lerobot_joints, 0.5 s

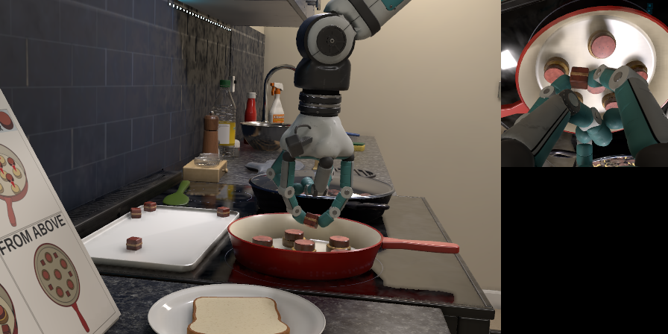R joints -12 32 100 -6 47 84, 604 94 88, 3 -8 -100, 37 -93 8, 39, tips 0 28 100, 13 -1 146, 16 22 108, -16 22 108, -14 -15 147. Torso joints 751. Base. Camera 562 963 282, 15 -98 -15, -99 -16 4
{"j1.pos": -11.8, "j2.pos": 32.1, "j3.pos": 99.9, "j4.pos": -6.2, "j5.pos": 47.4, "j6.pos": 84.2, "grip.pos": 25, "thumb_x.pos": 0.0, "thumb_y.pos": 28.1, "thumb_z.pos": 100.3, "index_x.pos": 12.8, "index_y.pos": -1.5, "index_z.pos": 145.8, "middle_x.pos": 16.1, "middle_y.pos": 22.0, "middle_z.pos": 108.1, "ring_x.pos": -16.0, "ring_y.pos": 22.0, "ring_z.pos": 108.1, "little_x.pos": -13.6, "little_y.pos": -15.1, "little_z.pos": 147.1, "t1.pos": 751.0, "forward.pos": 0.0, "left.pos": 0.0, "turn_left.pos": 0.0}

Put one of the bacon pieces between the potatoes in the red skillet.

{"j1.pos": -12.8, "j2.pos": 32.7, "j3.pos": 101.4, "j4.pos": -5.6, "j5.pos": 45.3, "j6.pos": 86.9, "grip.pos": 25, "thumb_x.pos": 0.0, "thumb_y.pos": 28.1, "thumb_z.pos": 100.3, "index_x.pos": -1.9, "index_y.pos": -3.3, "index_z.pos": 138.3, "middle_x.pos": 16.1, "middle_y.pos": 22.0, "middle_z.pos": 108.1, "ring_x.pos": -16.0, "ring_y.pos": 22.0, "ring_z.pos": 108.1, "little_x.pos": 0.7, "little_y.pos": -9.6, "little_z.pos": 139.5, "t1.pos": 751.0, "forward.pos": 0.0, "left.pos": 0.0, "turn_left.pos": 0.0}
